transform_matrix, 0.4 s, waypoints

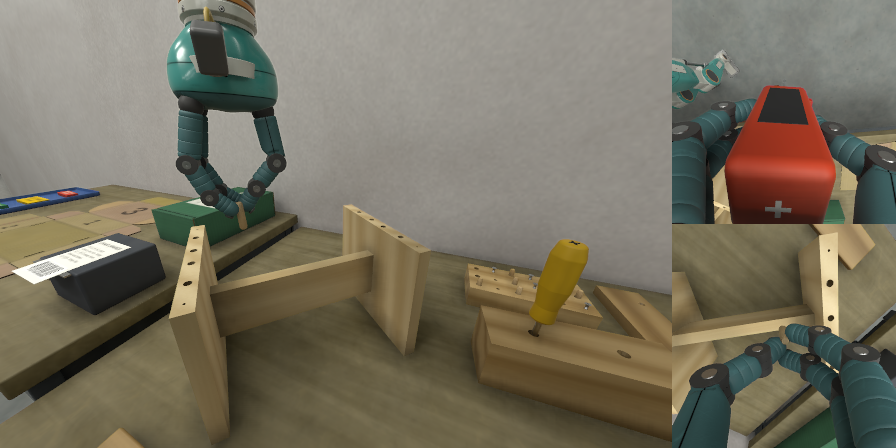R 448 104 997, -4 3 -100, -33 94 4, 0, tips 0 -7 145, 12 9 146, -12 2 144. L 167 527 1134, -2 1 -100, 54 84 -1, 35, tips 0 25 144, 12 -27 146, -12 -27 146. Base. Head 0 22. Camera 201 0 1068, 93 0 -38, 0 -100 0
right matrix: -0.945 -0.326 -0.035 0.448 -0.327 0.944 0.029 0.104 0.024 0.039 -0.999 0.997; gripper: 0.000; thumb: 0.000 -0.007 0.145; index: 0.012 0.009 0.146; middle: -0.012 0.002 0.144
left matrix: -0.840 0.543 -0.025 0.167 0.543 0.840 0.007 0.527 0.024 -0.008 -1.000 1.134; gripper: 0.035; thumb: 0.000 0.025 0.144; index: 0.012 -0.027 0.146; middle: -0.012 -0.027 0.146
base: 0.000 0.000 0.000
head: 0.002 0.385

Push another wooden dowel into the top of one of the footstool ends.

right matrix: -0.919 -0.391 -0.041 0.439 -0.393 0.919 0.037 0.161 0.023 0.050 -0.998 0.998; thumb: 0.000 0.002 0.140; index: 0.012 -0.004 0.141; middle: -0.012 -0.002 0.143
left matrix: -0.840 0.543 -0.024 0.167 0.543 0.840 0.006 0.527 0.023 -0.008 -1.000 1.135; gripper: 0.020; thumb: 0.000 -0.019 0.118; index: 0.012 0.012 0.129; middle: -0.012 0.014 0.126
